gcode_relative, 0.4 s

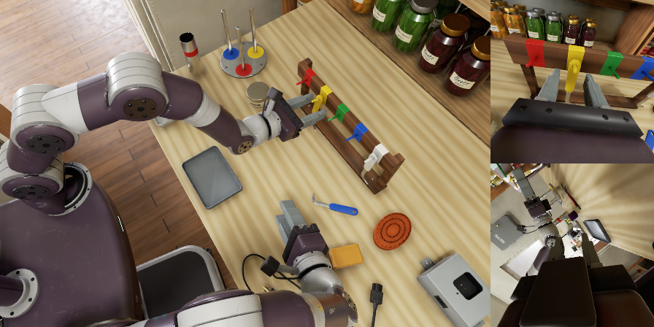R 497 -52 135, 5 94 -35, -39 -30 -87, 35. L 681 169 132, 96 14 -24, 13 -99 -4, 46. Camera 398 -247 831, 8 44 -89, 92 -38 -10

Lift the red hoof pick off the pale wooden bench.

T1 G91 G1 X-30.2 Y40.0 Z-13.4 A-10.1 B-10.2 C3.3 S35.1
T2 G91 G1 X-33.7 Y0.5 Z9.0 A1.5 B-1.0 C-1.0 S46.3
